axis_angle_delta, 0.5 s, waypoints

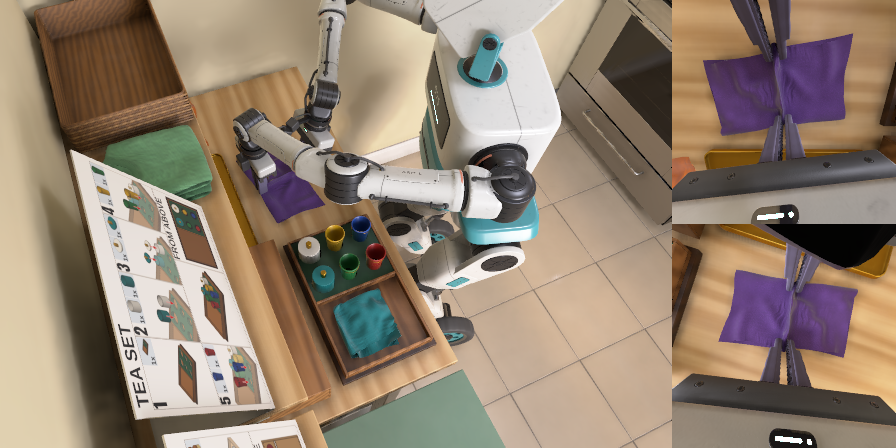R 449 -82 22, 27 15 -95, 48 -88 0, 10. L 554 -29 20, 0 -1 -100, -47 88 0, 6. Base. Camera 437 776 1230, -5 -49 -87, -100 7 3

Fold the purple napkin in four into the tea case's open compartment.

right position: -0.7 -0.4 2.8; rotation: -0.57 0.22 -0.79 0.8; gripper: 0.5
left position: -0.6 -0.2 2.8; rotation: 0.96 -0.24 -0.16 0.6; gripper: 0.4
base: 0.0 0.0 -0.1
